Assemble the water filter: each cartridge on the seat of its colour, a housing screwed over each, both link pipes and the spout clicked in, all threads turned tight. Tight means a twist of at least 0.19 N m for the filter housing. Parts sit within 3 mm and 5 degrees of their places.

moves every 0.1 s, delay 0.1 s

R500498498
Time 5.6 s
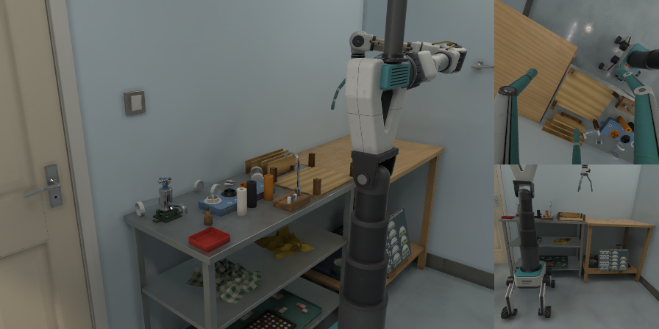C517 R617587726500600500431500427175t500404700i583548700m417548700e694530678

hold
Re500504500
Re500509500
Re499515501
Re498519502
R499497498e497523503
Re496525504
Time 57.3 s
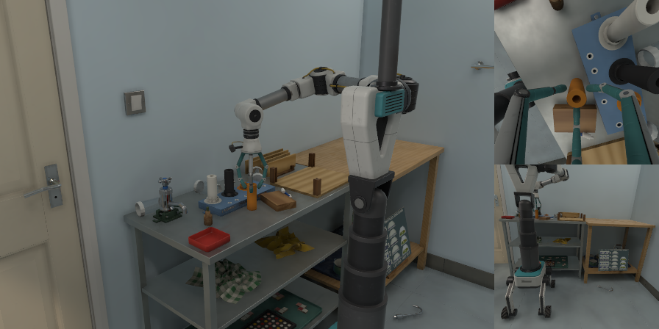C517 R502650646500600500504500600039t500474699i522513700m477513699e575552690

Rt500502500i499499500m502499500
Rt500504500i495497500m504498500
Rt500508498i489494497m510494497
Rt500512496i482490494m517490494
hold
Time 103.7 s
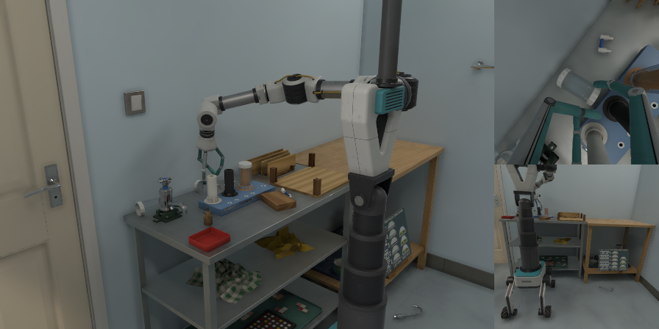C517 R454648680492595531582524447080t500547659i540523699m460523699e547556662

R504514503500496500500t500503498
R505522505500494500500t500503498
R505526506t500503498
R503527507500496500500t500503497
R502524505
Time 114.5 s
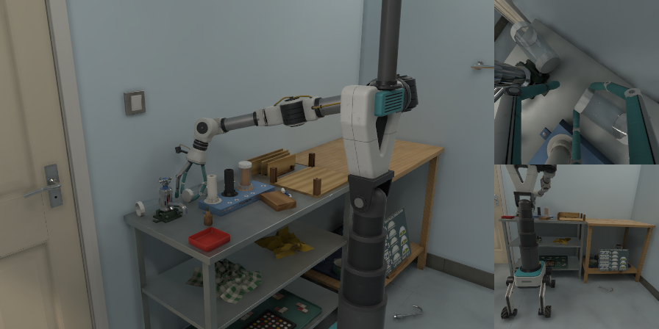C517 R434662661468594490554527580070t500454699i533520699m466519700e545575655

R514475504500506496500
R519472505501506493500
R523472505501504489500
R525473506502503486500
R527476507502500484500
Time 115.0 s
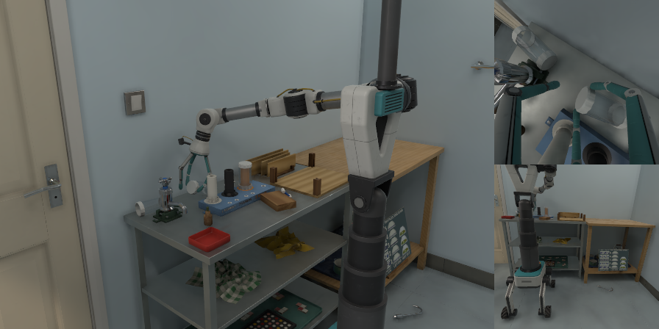C517 R441652664475596493562522576070t500454699i533519699m466519700e547567662

R528480509503498483500
R528484512504496484500
R528488517505496486500
R527491521504496490500
R526494525503497494500
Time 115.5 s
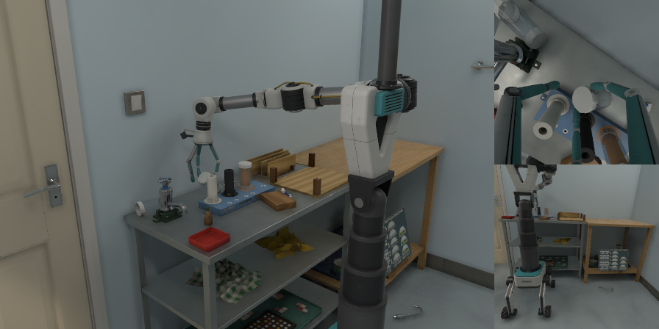C517 R453646670496600498562504578070t500454699i533519699m466519700e544562658

R524497525502498497500
R521500524
R518502520
R514503515
R510502511
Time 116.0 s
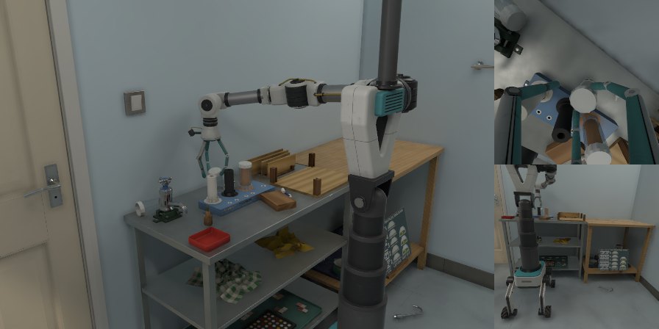C517 R462645680500600500560500580069t500454699i533519699m466519700e551561668

R507502507
hold
hold
R501500499
hold
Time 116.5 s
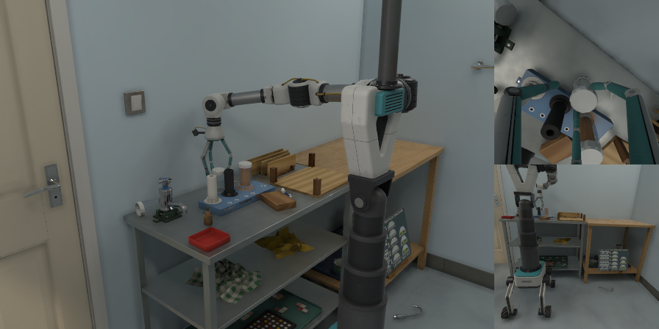C517 R464646683500600500560500580070t500454699i533519699m466519700e552561670

hold
Ri498500500m502500500
Ri499500500m500500501
Rt500499500i501500500m499500500
Rt500498500i501501500m498501500
R502499500t500499500
R505497504t500502500
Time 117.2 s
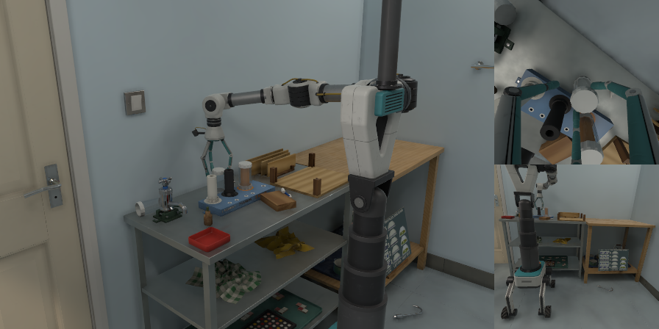C517 R464646683500600500560500580073t500452699i535520699m464520700e552561670

R508496507t500503500
R509496510
R508497508
hold
R503498501i503502500m497502500
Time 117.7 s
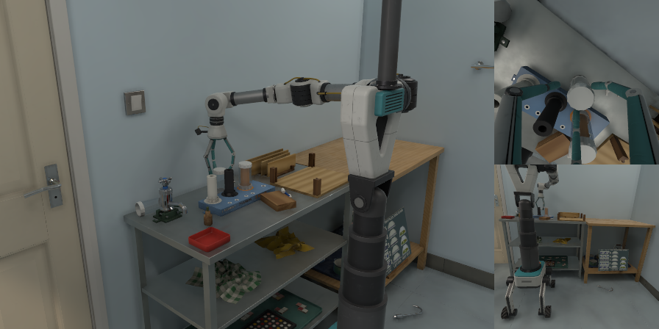C517 R467645687500600500560500580072t500455699i535521699m464520700e555560673

hold
hold
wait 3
R501499500
R502500502
R502500502
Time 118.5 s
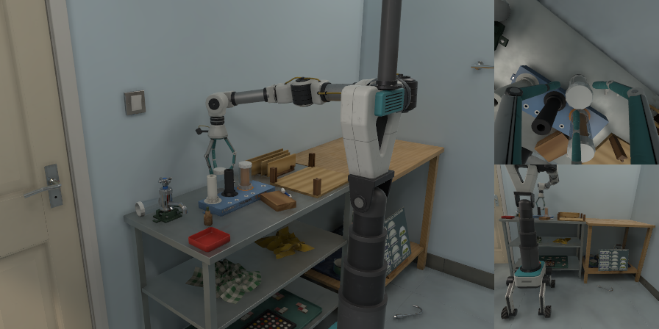C517 R467645687500600500560500580076t500455699i538522699m461522700e555560673

hold
hold
hold
Rt500503500i498498500m503499499
Rt500508500i493496500m508496499
Rt500501500i499499500m502500499
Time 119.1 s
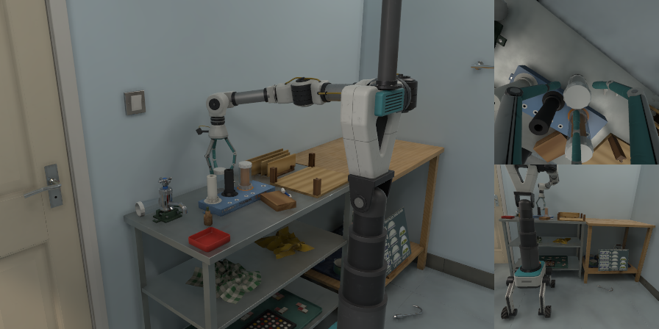C517 R467645688500600500560500580070t500458699i536521699m464521699e555561673

Rt500505499i494496499m507496499
Rt500502500i499499500m501499500
Rt500505501i496498501m503498501
Rt500504501i497498501m503498501
Rt500501500i499500500m501500500
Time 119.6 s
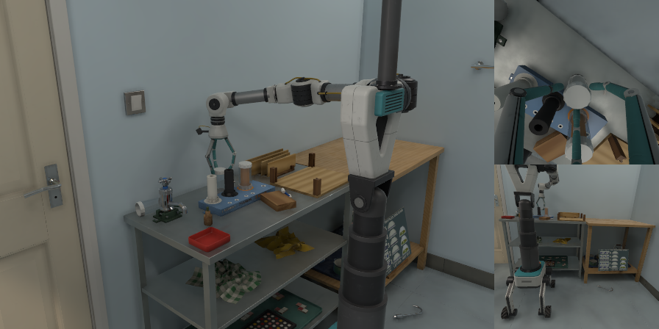C517 R467645688500600500560500580059t500464700i531518700m469518700e555561673

Rt500507498i492495498m509495498
Rt500511497i485492496m515491496
R501495498t500514497i482490496m519489496
R501488499500498500500
R501475499500493500500i483491496m517491496
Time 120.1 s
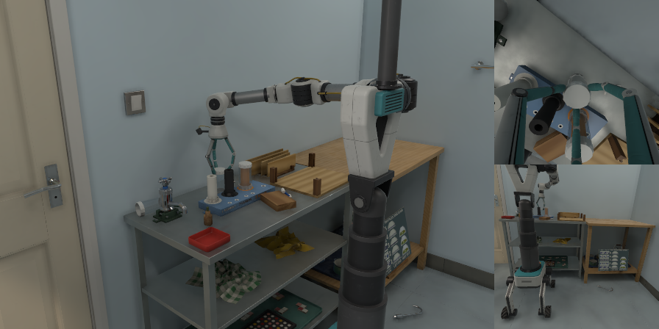C517 R467644688500600500560500580052t500468698i529516699m471516699e556560674

R501460498500483500500t500510498i485492496m516492496
R502445496500471500500t500508499i487493497m514493497
R503435495500459500500t500507499i488494497m512494497
R505430492500451500500t500506499i488495498
R507429489500445500500i489496498m511495498
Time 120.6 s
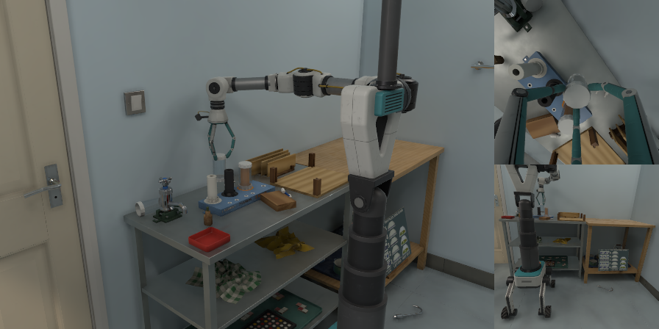C517 R468624687500600500521501598053t500468699i529516699m471516699e557549676

R509436482500446500500t500506499i490496498m510495498
R513450475500452500500t500505499m510496498
R518470467500458500500
R522490460500463499500i490496498
R523503460500470499500e518496514
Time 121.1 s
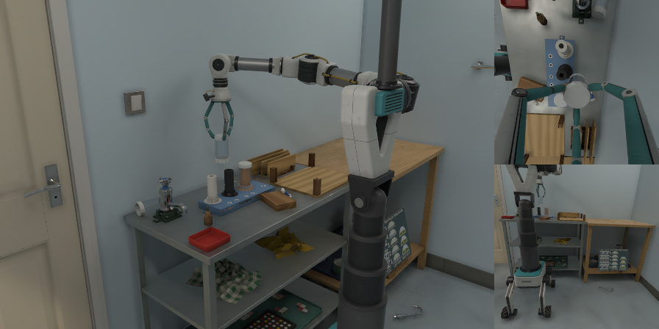C517 R474605677499600500455500589053t500468699i529516699m471516699e563539680

R519507466500478499500e512500510
R513506477500487500500e508501507
R507503487
R503501494
hold
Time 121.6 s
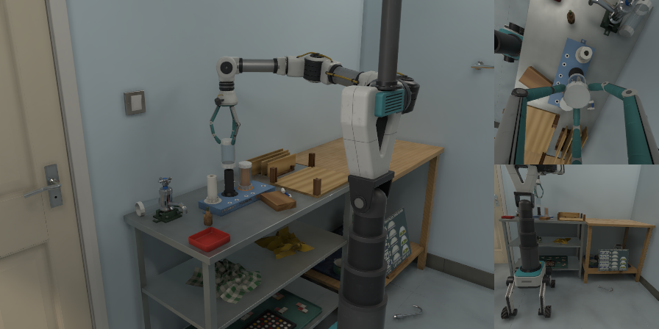C517 R479608669500600500438500579053t500468699i529516699m471516699e567538683

hold
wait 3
R501503497
R501508496501499500500
R501518497
R501526498
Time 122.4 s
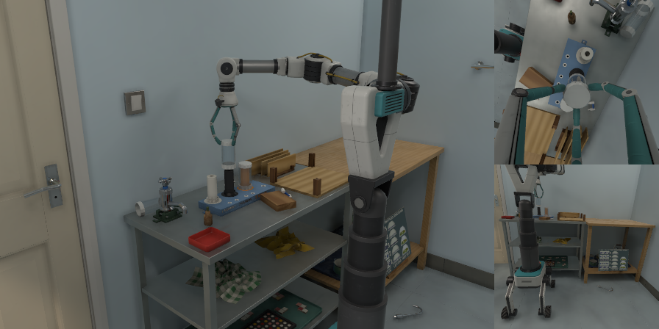C517 R479610668500600500438500578053t500468699i529516699m471516699e567540683

R500534498
R500538498
R500539498
R501537499
R501532499
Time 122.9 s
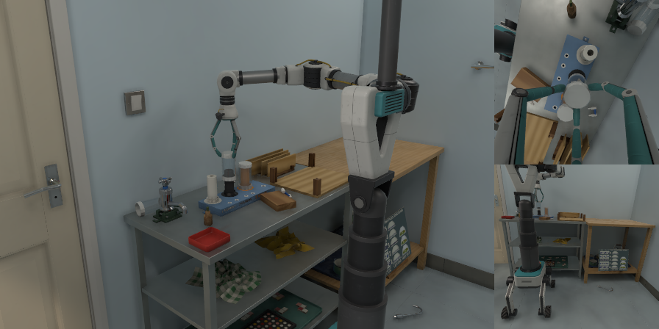C517 R479625668500600500437500578053t500468699i529516699m471516699e567548684

R501525499
R500519498
R500514498i489497498
R500511498
R500508498
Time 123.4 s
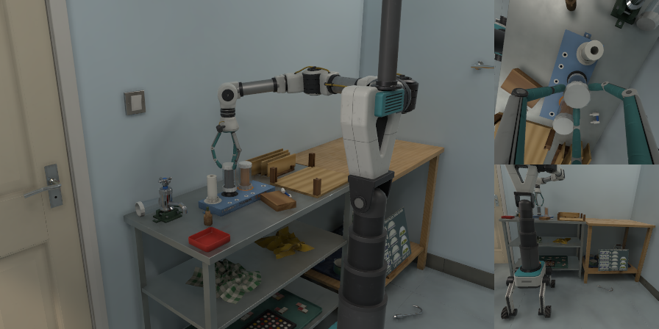C517 R479634668500600501437500578053t500468699i529517699m471516699e567552684

hold
Rt500504500
hold
Ri490495498
Rt500503499i491496498m510496497
Rt500502500i493497499m509497498
R500501498500512500500t500501500i494498499m507498498
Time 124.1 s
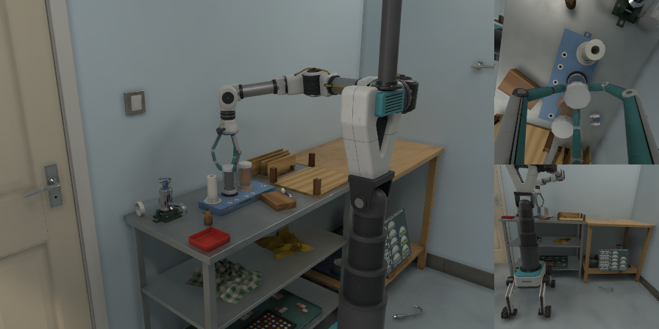C517 R479636668500600501437499578053t500468699i529517699m471517699e567553684

R500500498500533501500t500502500i491496498m510496498
R500500498500552501500t500504499i490496498m511495498
R501500499500563500500m511494498
R501500498500567500500
R501500498500567500500i489498498e499497499
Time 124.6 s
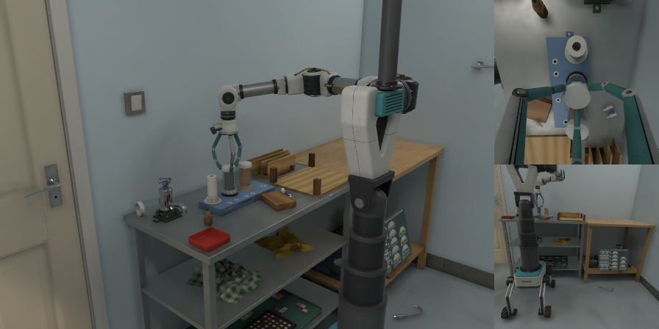C517 R479636668499600501489499599053t500468699i529516699m472518699e567552684

R501500498500568500500
R501500498500568501500i488498498m510493498
R501500498500568501500
R501500498500568501500i487498498
R501500498499568501500
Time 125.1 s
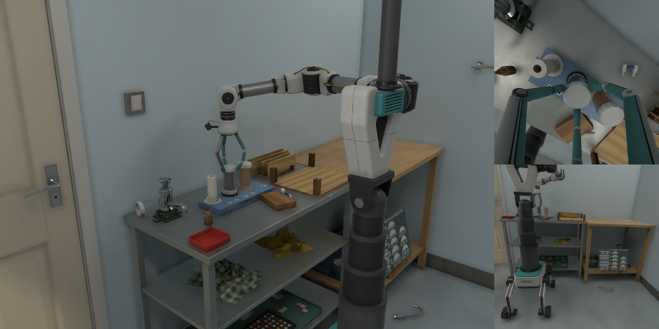C517 R479636668499600501576500566053t500468699i530516699m472517699e566551684

R501500498499568500500t500506499i486498497
R501500498499568500500i485497497m511494497
R501500498500568500500e500498499
R501500497500568501500t500507499
R501500497500568501500m512494497
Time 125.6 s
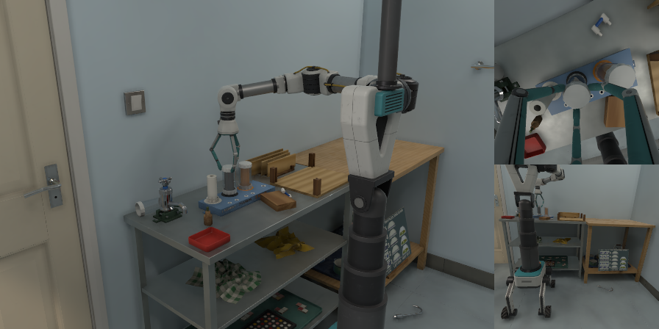C517 R479636668499600501597501475053t500467699i529516699m472516699e566550684

R501500498500568501500t500508498
R501500498499568500500
R501500497499568500500e497496498
R501500497499568500500t500509498i485497497m514493497
R501500497500568500500t500511498i484496497m517492496
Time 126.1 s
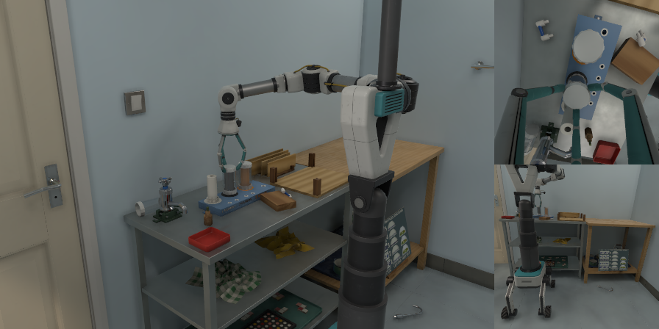C517 R479636668499600501534501406053t500467699i528515699m471516699e566548684

R501500497500568501500i483496497m518492496
R501500497500568501500
R501500497500568501500i484496497m518493496
R500500497499568500500i485495497m517493496
R500500497499568500500t500509498i486495497m517494496
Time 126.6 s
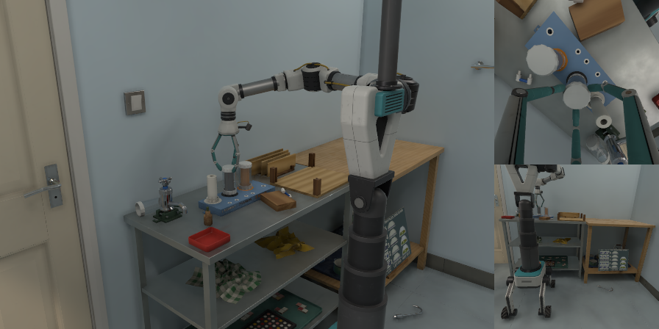C517 R479636668499600501441500419052t500468699i527516699m470516699e566547683

R500500498500557500500t500508499i487496498m516494497
R500500498500536500500i488496498m515495497
hold
Rt500506499i489496498m514495497
Rt500505499i490497498m513495498
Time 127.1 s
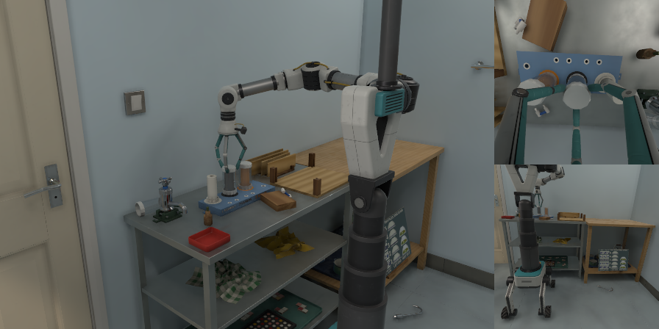C517 R479637668500600501406500467053t500468699i528516699m470517699e566546683

Rt500504499i491498498m511496498
Rt500503500i493498499m508497499
R500500498500498500500t500501500i498499500m503499500
R500500498500493500500t500499500i501500500m500501500
R501500498500474500500i501501500m499501500
R501500498501453500500t500499500i502501500m499501500
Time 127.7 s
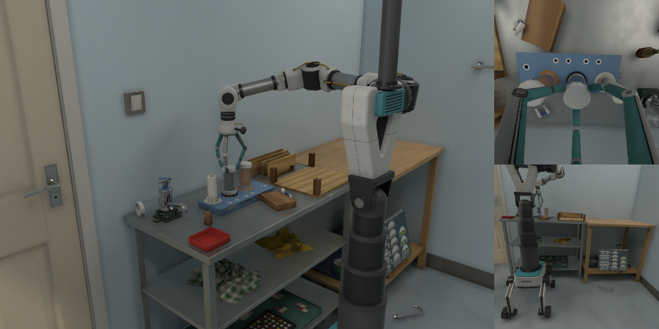C517 R479637668500600501407500463055t500466699i529517699m469517699e566546683

R500500498501437500500t500498500i502501500m499501500
R500499498501430499500t500497500i503502500m498502500
R500499498500428499500
R500498499500428499500m499500500
R500499499500428499500t500499500i501501500
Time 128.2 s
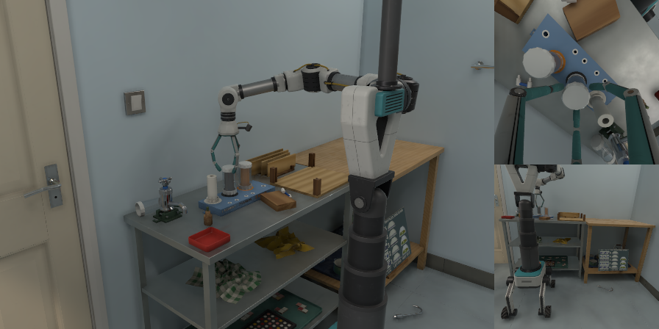C517 R479637668500600501471500404062t500463699i532519699m467519699e566549683

R500499499501428500500t500499500e499501500
R500499499501428500500i501500500m500501500
R500499499501428500500m500501500
R501499498500428500500
R501499498500428499500
